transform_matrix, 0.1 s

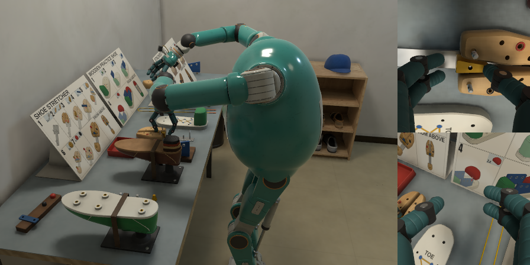R 522 -262 220, 67 38 -64, 49 -87 0, 47, tips 0 -33 145, 12 32 147, -12 32 146. L 428 -68 41, 8 4 -100, 100 4 8, 46, tips 0 32 145, 12 -31 147, -12 -31 146. Base. Camera 12 1361 834, 15 -86 -48, -98 -17 0
right matrix: 0.551 0.493 0.673 0.522 0.316 -0.870 0.379 -0.262 0.772 0.003 -0.635 0.220; gripper: 0.047; thumb: 0.000 -0.033 0.145; index: 0.012 0.032 0.147; middle: -0.012 0.032 0.146
left matrix: -0.046 0.996 0.081 0.428 0.998 0.043 0.043 -0.068 0.039 0.082 -0.996 0.041; gripper: 0.046; thumb: 0.000 0.032 0.145; index: 0.012 -0.031 0.147; middle: -0.012 -0.031 0.146
base: 0.000 0.000 0.000

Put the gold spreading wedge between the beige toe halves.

right index: 0.012 0.033 0.147
left matrix: -0.047 0.996 0.078 0.428 0.998 0.044 0.043 -0.067 0.040 0.080 -0.996 0.043; gripper: 0.045; thumb: 0.000 0.031 0.145; middle: -0.012 -0.030 0.147
